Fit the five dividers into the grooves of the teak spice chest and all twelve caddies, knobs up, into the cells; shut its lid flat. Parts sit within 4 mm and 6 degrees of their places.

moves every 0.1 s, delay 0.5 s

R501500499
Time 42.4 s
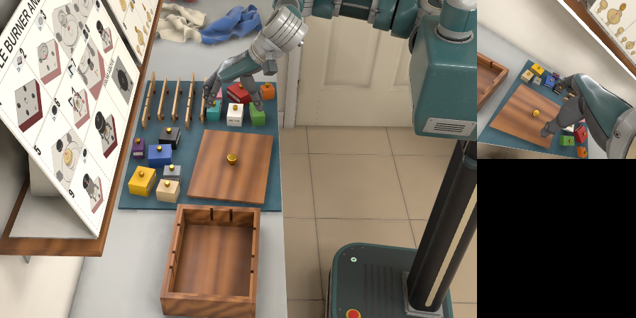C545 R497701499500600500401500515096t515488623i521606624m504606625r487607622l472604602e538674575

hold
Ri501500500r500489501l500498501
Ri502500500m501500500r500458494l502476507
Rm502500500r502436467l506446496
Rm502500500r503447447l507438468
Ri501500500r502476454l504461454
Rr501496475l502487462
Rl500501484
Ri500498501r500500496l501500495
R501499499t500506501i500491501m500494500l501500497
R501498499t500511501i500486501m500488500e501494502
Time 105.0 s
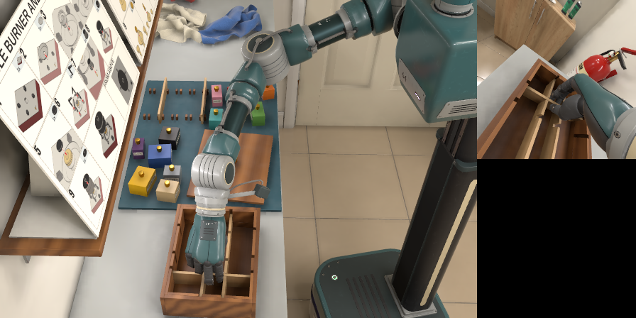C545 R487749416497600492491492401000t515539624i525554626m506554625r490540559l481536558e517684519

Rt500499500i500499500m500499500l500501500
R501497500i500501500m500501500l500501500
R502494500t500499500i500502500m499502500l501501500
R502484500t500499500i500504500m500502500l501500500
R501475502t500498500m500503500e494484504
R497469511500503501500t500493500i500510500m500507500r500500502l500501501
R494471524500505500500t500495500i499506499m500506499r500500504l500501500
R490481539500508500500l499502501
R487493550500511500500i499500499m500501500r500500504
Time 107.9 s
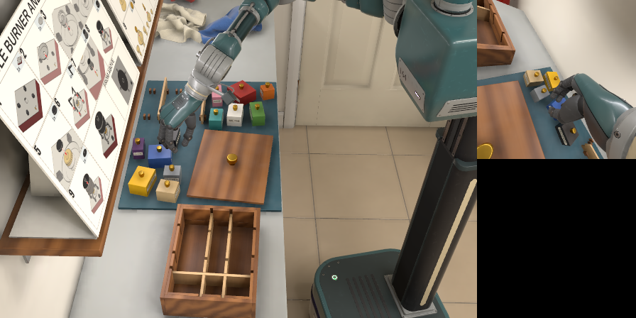C545 R460738511493600496413492451017t515531625i524563625m506563626r490540566l479539559e532671592

R486501555500515500500e510495510
R486501553501513500500
R486501550500512500500
R488505545500510500500
R492508534500508501500
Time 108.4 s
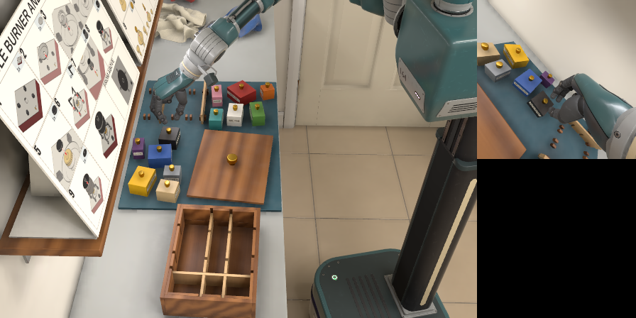C545 R452739539493600498403493478017t515531625i524563625m506563626r490540566l479539559e540670600

R495510522501505501500
R498507510
hold
R502500499500500500500
hold
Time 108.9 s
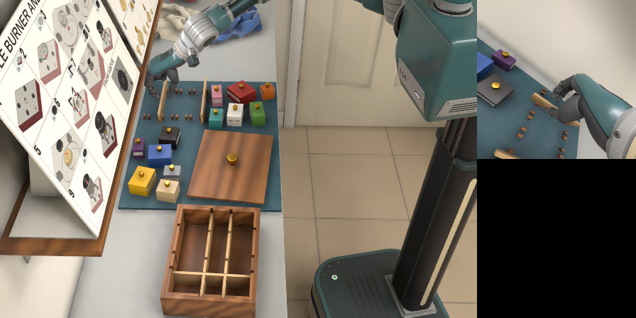C545 R445741565493600499400493499017t515531625i524563625m506563626r490540566l479539559e544669603

hold
hold
hold
hold
hold
R501499498
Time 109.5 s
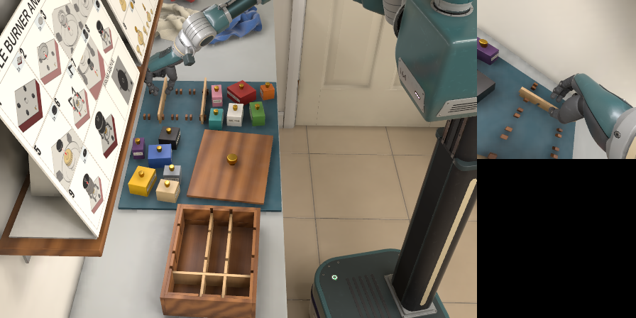C545 R444744569493600500400493502017t515531625i524563625m506563626r490540566l479539559e544670603

R501498498
R501498498
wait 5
R501505499t500506500i500495500m500494500
R501511499
R502515498i500495500m500494500
R502512499t500505500i500495500m500494500
R502507500t500505500i500495500m500494500
Rt500505500i500494500m500499499
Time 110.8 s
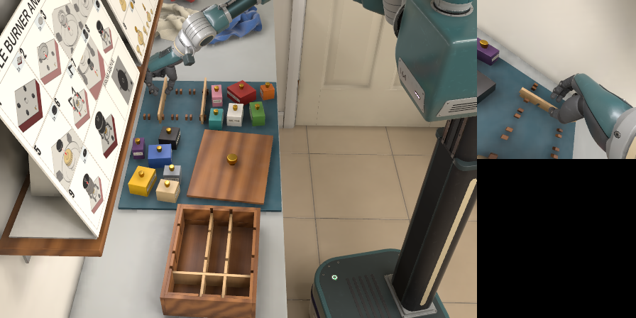C545 R444744568493600500400493502017t515531625i524563625m506563626r490540566l479539559e543670603

Rt500503499i499499499m500497498
Rt501512495i498495497m499493496r500500499l500500499
Rt502521491i497491496m499488495r500500497l501500497
Rt503527488i497488495m499486493
Rr500500497
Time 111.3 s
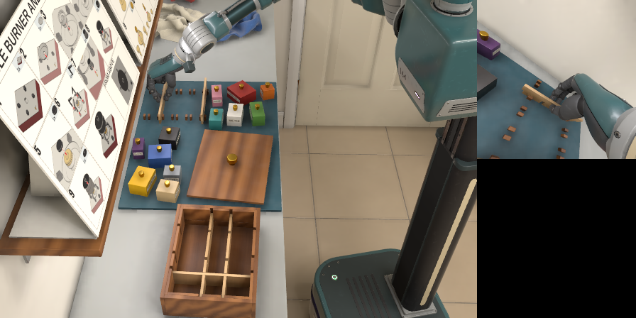C545 R444749568493600499400493502003t515537625i524556626m506555627r490540566l479539559e543672602

Rt503525489i498488495r500500497l501500497
hold
Rr500500497
Rr500500497l500500498
Rl501499502
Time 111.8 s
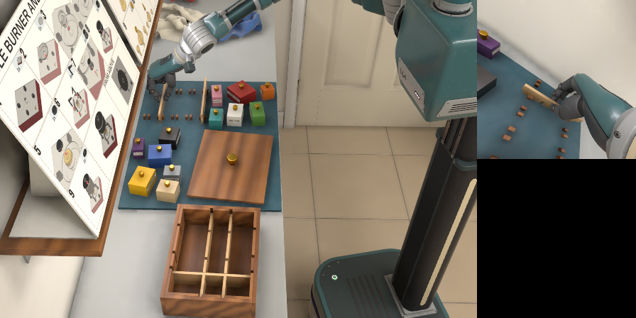C545 R444750568493600500400493502000t515539624i523555625m507555626r490540563l479539557e543673602

hold
hold
Rl501499502
Rl501499502
hold
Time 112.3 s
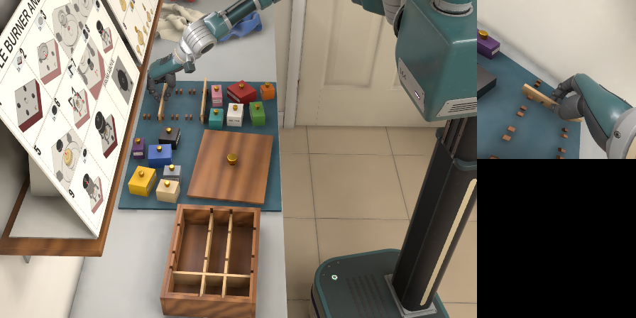C545 R444750568493600500400493502000t515539624i524554625m508554626r491540559l479539554e543673602

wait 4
R501496499
R501492499
R501485499
R502480498
R504474493500497500500e502488504
R506471484500494500500
R510473469500491500500
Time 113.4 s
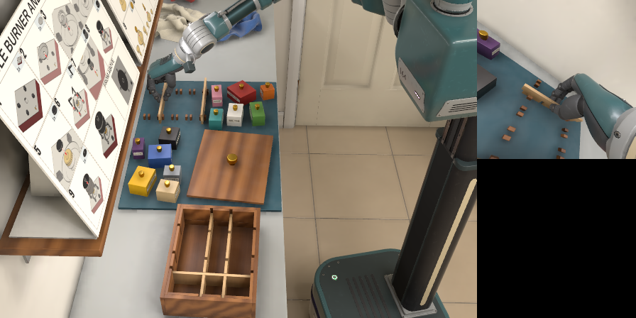C545 R444749568493600500400493502000t515539624i524554625m508554626r491540559l480537557e543672602

R515481455500489500500
R517488445500486500500
R518494442500484500500
R519497441500483499500e487500489
R520498441500483499500e486499488
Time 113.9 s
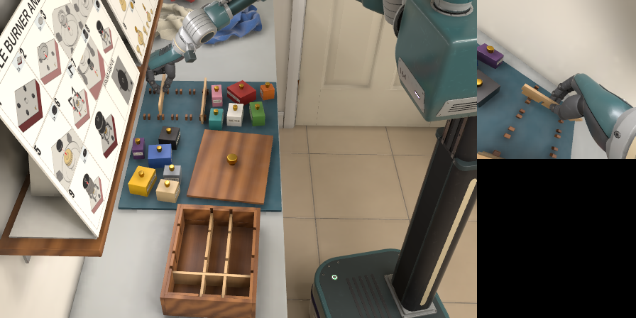C545 R445738564492600499400492497000t515539624i524554625m508554626r491540559l480537557e544667604

R519497442500482500500e485501486
R520497442500481500500e484503484
R520497442500480500500e483503482
R519497441499480500500e481501479
R519497442499479500500
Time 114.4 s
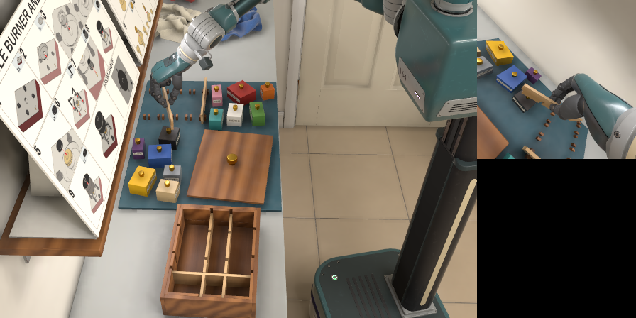C545 R453733537493600498404493472000t515539624i524554625m508554626r491540559l480537557e539667600

R519497442500479500500
R520497442500480500500
R519497441500480500500
R519497442499480500500e480499467
R519497442499480500500
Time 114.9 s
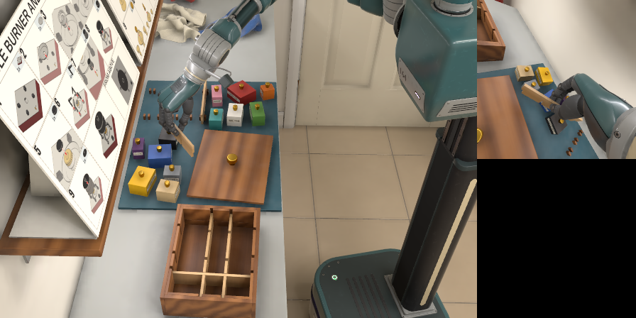C545 R462732511494600496417493445000t515539624i524554625m508554626r491540559l480537557e532668593

R519497442500481500500
R519497442500481500500
R519497442500482501500
R520497442500483500500e488503454
R520497442500484500500e490503451
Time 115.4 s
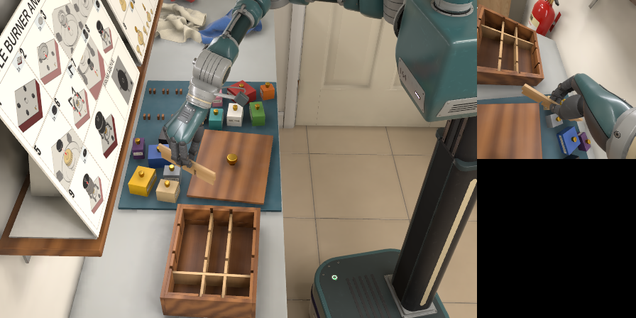C545 R471731479496600494444493417000t515539624i524554625m508554626r491540559l480537557e520669574

R519497443500485500500e493504449
R517499447499487500500e497507453
R515501453499489501500
R512506466500492501500
R508509479500495500500
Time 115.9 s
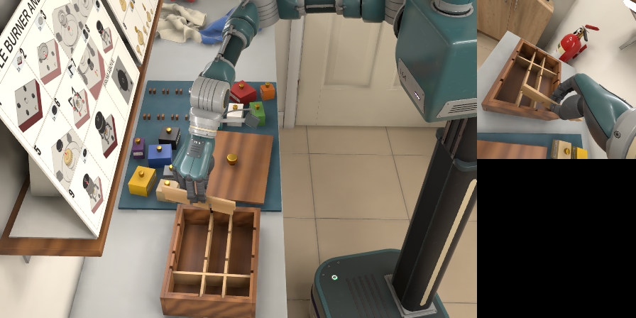C545 R480730450498600494473494404000t515539624i524554625m508554626r491540559l480537557e512670551

R504507491
R502503497
hold
R501500500500500501500
hold
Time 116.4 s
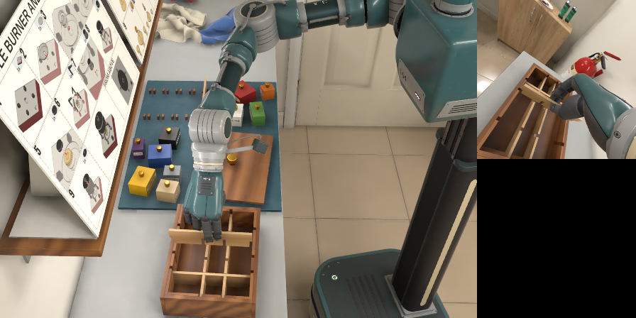C545 R487731428498600494491493401000t515539624i524554625m508554626r491540559l480537557e512673534

hold
hold
hold
R502499499
hold
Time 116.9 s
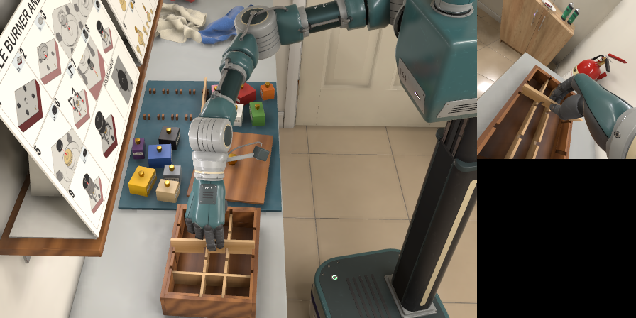C545 R488733426499600493493493400000t515539624i524554625m508554626r491540559l480537557e512675531

hold
hold
hold
hold
R501500500
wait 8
R502501499
R502503499502501501500
R502504499503502502500
R502503499
R502503499
R501504500
R501505500
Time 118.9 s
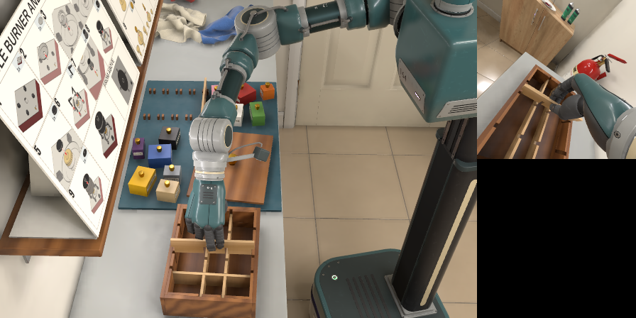C545 R488733426498600494493494400000t515539624i524554625m508554626r491540559l480537557e512675531

R501506500
R502506499
R502506499
R502506499
R501505500
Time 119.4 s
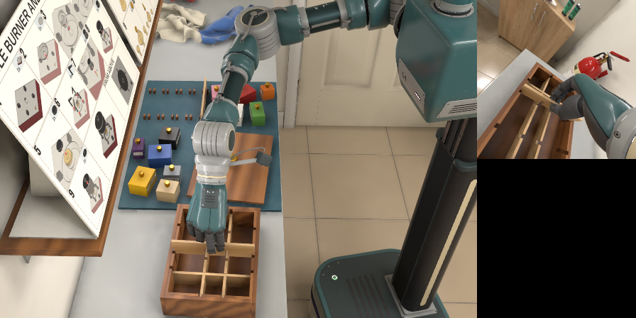C545 R488735426497600496491496400000t515539624i524554625m508554626r491540559l480537557e512675530

R500503500
R500501499
R502500499
hold
R502500500
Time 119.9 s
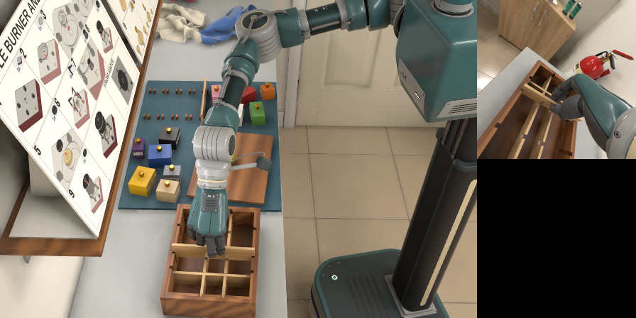C545 R488738426497600496491496400000t515539624i524554625m508554626r491540559l480537557e513676530

hold
R501500499
hold
R502500500
hold
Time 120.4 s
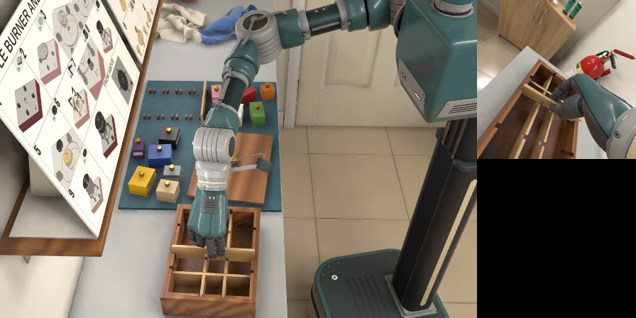C545 R488739426497600496491496400000t515539624i524554625m508554626r491540559l480537557e513677530

R501501500
R501501499
R501502499
R501503499
R501505500
R502505500
R502506500
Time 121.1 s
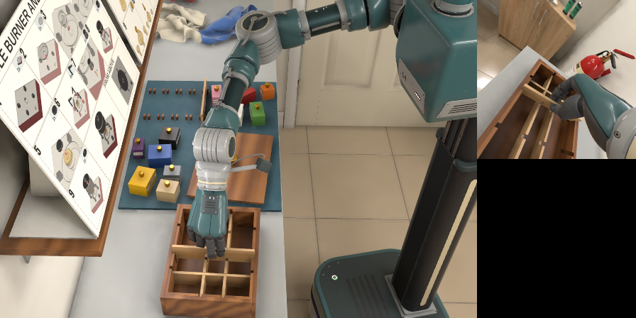C545 R488740426497600496491496400000t515539624i524554625m508554626r491540559l480537557e513677530

R502506500
R501506499
R501506500
R501506500e501502498
R501506500e501501499
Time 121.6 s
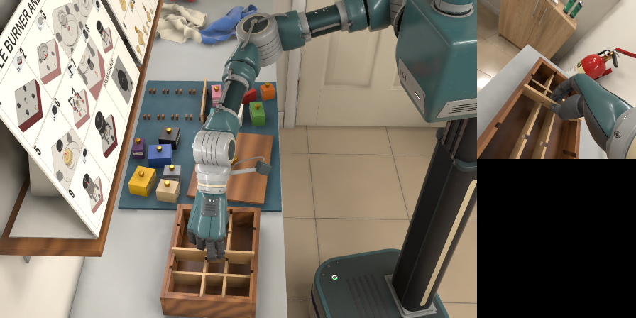C545 R488742426497600496491496400000t515539624i524554625m508554626r491540559l480537557e513679529

R501506499
R502506500
R502505500
R501505500
R501506500
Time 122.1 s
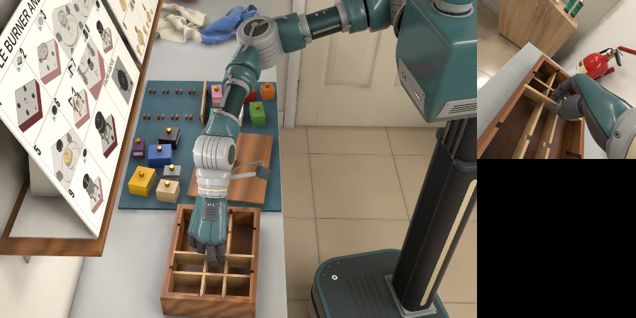C545 R488745426497600496491496400000t515539624i524554625m508554626r491540559l480537557e514680529

R501506500
hold
hold
hold
hold
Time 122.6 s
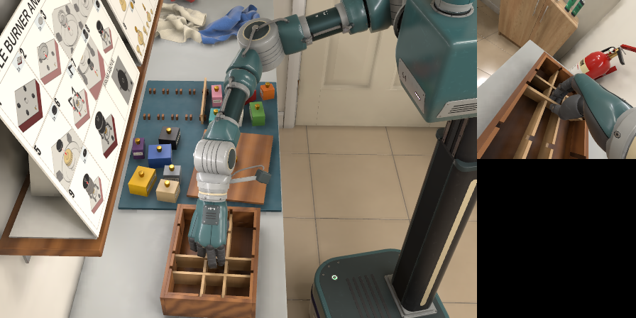C545 R488748426497600496491496400000t515539624i524554625m508554626r491540559l480537557e514681528

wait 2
Rt501513496i498494498m499493497l500499501
R501499499t499500500i500499500m500499500l500500501
R501497500t500499500i500501500m500501500l500501500
R501494500t500499500i500502500m500502500l500501500
R501484500t500499499i500502499m500502499
R501475501t500498499i500503499m500502499l501500500
R501469511500503500500t500493499i500506500m499507499r500500502l500501501
R499471524500506500500t500494500m499506500e493478527
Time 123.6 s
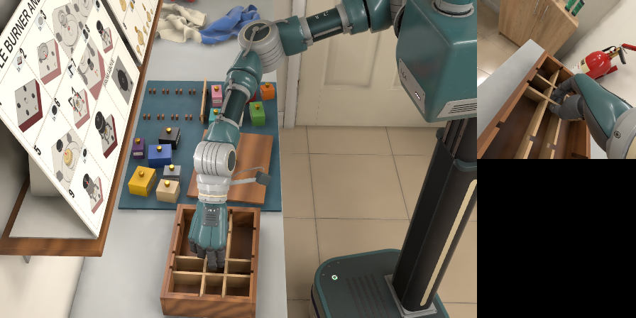C545 R488749426497600496491496400003t515537625i525555626m508556626r491540558l480537558e514682528

R497480540500509500500m499504500r499501505
R496492551500512500500m499501500r499500504l500501501
R496500557499515499500r500500504
R496501558500516499500i499500500r500500502
R496501557500517499500r500500502e512496552
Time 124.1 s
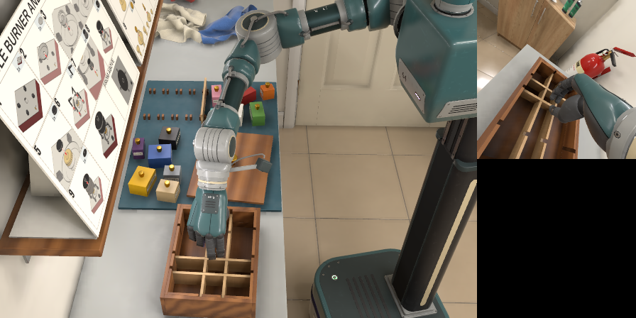C545 R487737430496600496488495401015t515532624i524561625m508562625r491540560l479538558e512675535

R496501556500517500500r500500502e515497549
R496501555500518500500e518498548
R496501556500519500500
R496501555500520500500
R495501555500520500500
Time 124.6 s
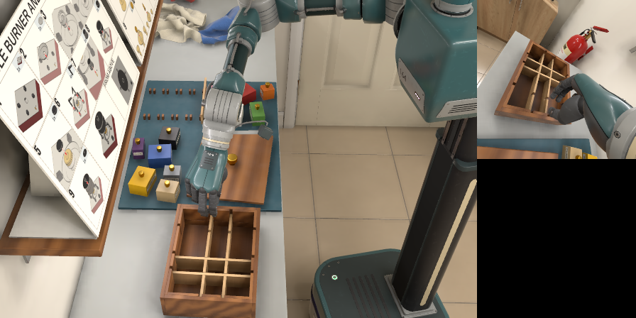C545 R485736458496600496463494407018t515530624i524563625m507563625r490540565l479539559e515671561

R496501553500519499500
R495500553500519499500e525496533
R496501553501519500500e526494532
R495500554501520500500
R496501554500520500500
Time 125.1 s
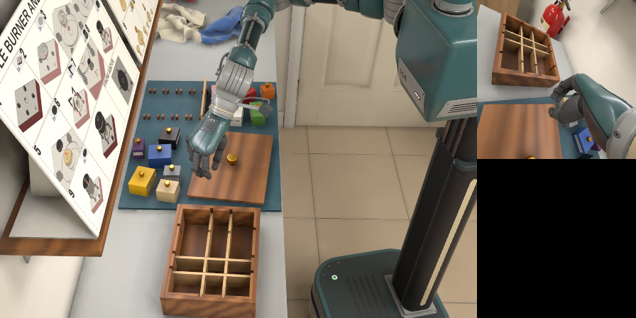C545 R482736486495600496435493424018t515530624i523563625m507563625r490540566l479539559e526672584

R495500555500520500500
R496501556500519500500
R496500556500518500500
R496500556500518500500
R495500556501517500500
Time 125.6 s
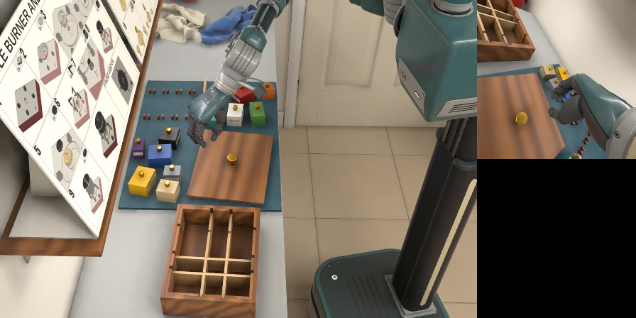C545 R480737511495600497415494448018t515530624i523563625m507563625r490540566l479539559e537671597

R495501557501516500500
R495501556500515500500
R496504552500513501500
R497507545500511501500
R498514529501507500500
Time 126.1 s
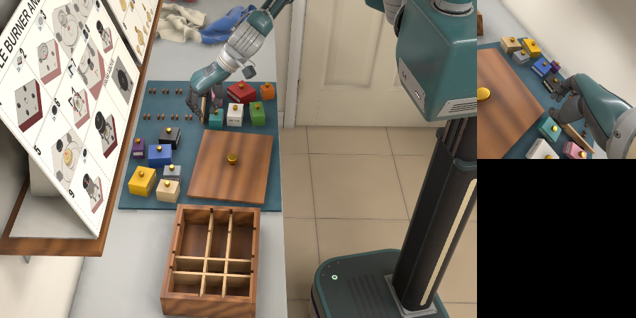C545 R477737543494600498402494480018t515530624i523563625m507563625r490540566l479539559e555667611

R500518514500504500500
R501513502
R501505500
hold
hold
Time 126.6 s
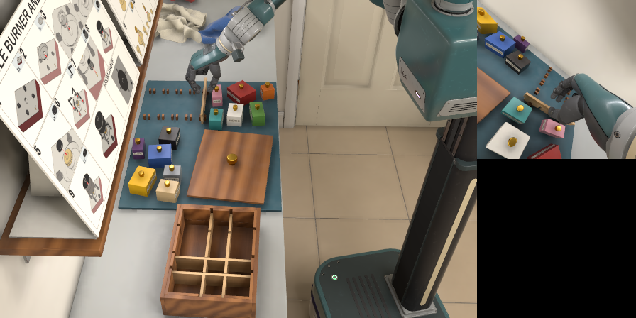C545 R474740567493600499400493501018t515530624i523563625m507563625r490540566l479539559e564665616

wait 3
R501505499501500500500t500504500i500496500m500495500e495499498
R501511499
R500514499t500504500i500495500
R501513499t500504500i500495500m500495500
R502507499t500504500i500495500m500495500
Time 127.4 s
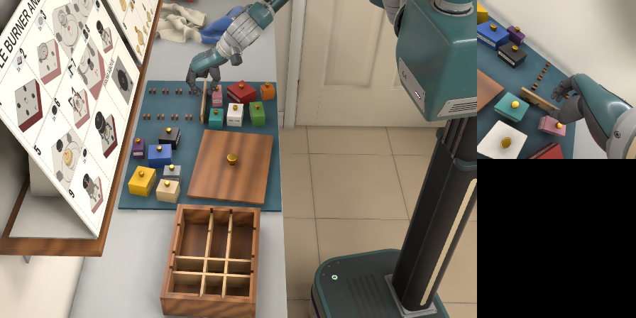C545 R474744568493600499400493502018t515530624i523563625m507563625r490540566l479539559e563666615

R502502499t500504500i500495500m500495500
Rt500504500i500495500
Rt500505498i499497498m499497498
Rt501514495i498493497m499493496r500500497l500501498
Rt503523490i497489495m499489494l501500497
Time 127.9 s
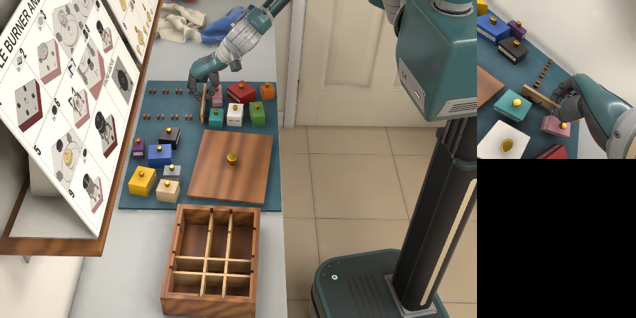C545 R474750568493600500400493502006t515535624i523557625m507557625r490540566l479539559e561667614

Rt503524490i498488495m499488494r500500497l501500497
Ri498487495m499488494r500500497l501501497
Rr500500497l501500498
Rr500500497l500500498
Rr500500497l500500498
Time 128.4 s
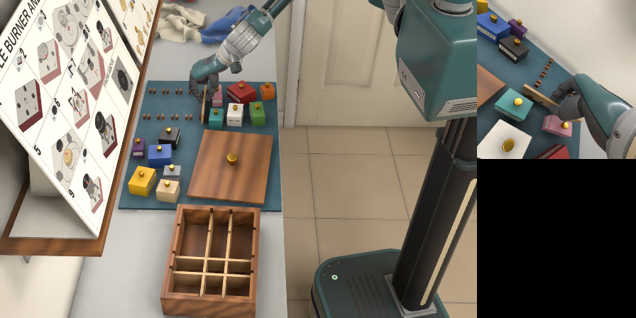C545 R474750568493600500400493502002t515538624i523554625m506554625r490540565l479539558e561667614

Rl501499502
hold
hold
Rl501499502
Rl501498502
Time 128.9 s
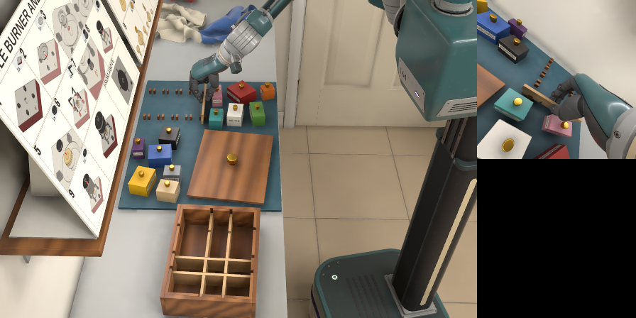C545 R474750568493600500400493502000t516538624i525554626m508554625r491540559l479540554e561667614

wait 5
R501496499
R501492499
R501485499
R501479499
R502472496500497500500
R502469490500493500500
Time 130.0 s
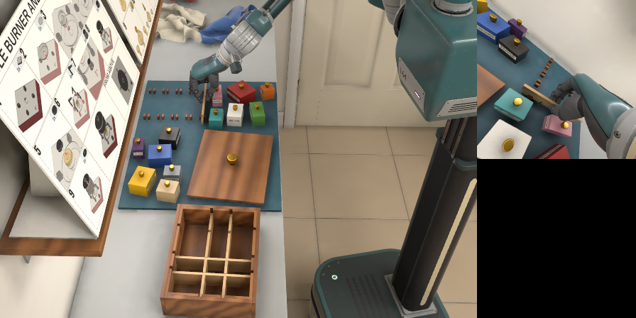C545 R474750568493600500400493502000t516538624i525554626m508554625r491540559l480536558e561666614

R504474473500489500500
R506482456500486500500
R508490444500483500500
R508494441500482500500
R508497441500480500500e475503487
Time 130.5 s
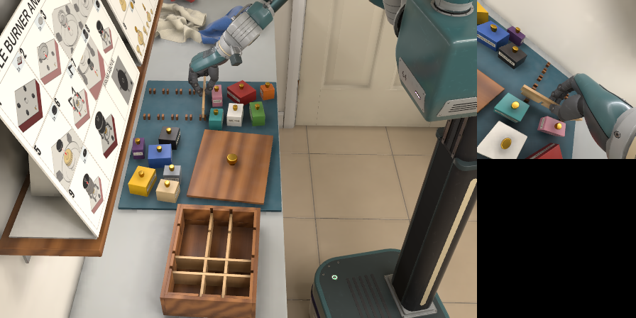C545 R474742567493600500400493501000t516538624i525553625m508554625r491540559l480536558e563664615

R508497443500480500500
R508496445500480500500
R508497447500480500500
R508497448500480500500
R507497449500480500500
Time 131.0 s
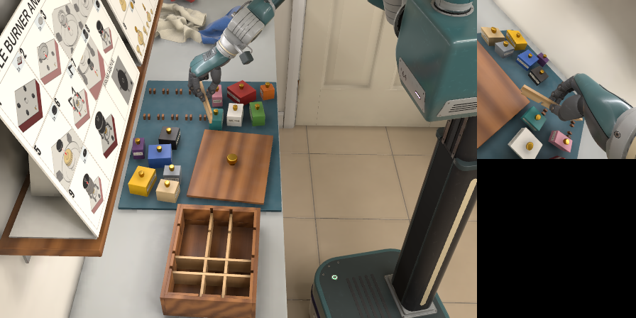C545 R476734547493600498403493477000t516538624i525553625m508554625r491540559l480536558e558665613

R507497449499479500500
R507497449499479500500e473500475
R508498449500480500500e472498472
R508497449500480500500
R508497448500480500500
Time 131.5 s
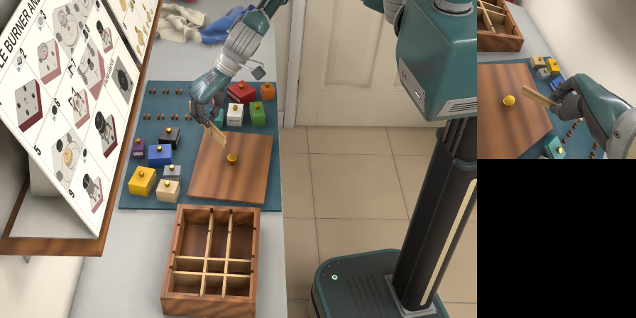C545 R480732519494600497417493445000t516538624i525553625m508554625r491540559l480536558e545667604

R508497447500480500500
R508497444500480500500
R508497443499480500500e476502456
R508496442499481501500e478501453
R509497442500482501500e481503451
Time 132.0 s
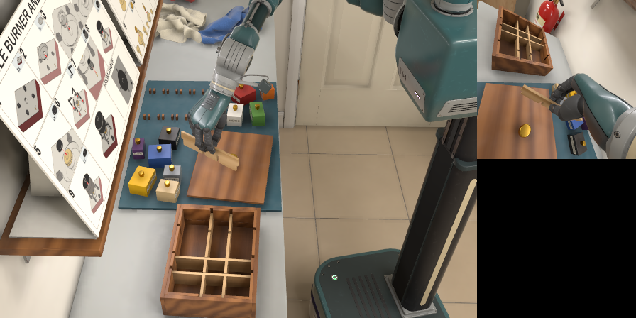C545 R483731491496600495445494417000t516538624i525553625m508554625r491540559l480536558e528668587

R509498446500485500500e485506452
R508502453500488500500e490508458
R505506466499491500500e494508467
R504509478499494500500e497508477
R502506490e499507488
